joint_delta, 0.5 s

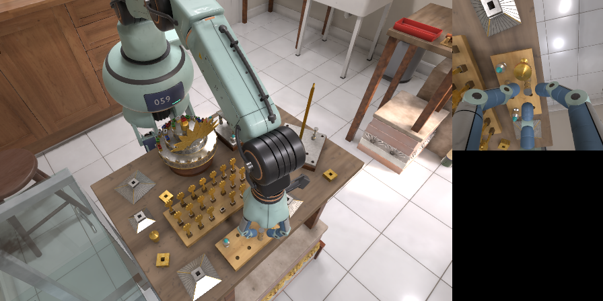R joints 1 58 52 0 62 31, 654 -10 75, 0 0 -100, 85 -52 0, 26, tips 0 -21 146, 18 11 146, -18 10 146. Torso joints 272. Base. Camera 856 -201 655, -57 31 -76, 51 86 -3

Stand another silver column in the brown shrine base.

R500517498500484500501t500500500i501500500m500500500 B500500500
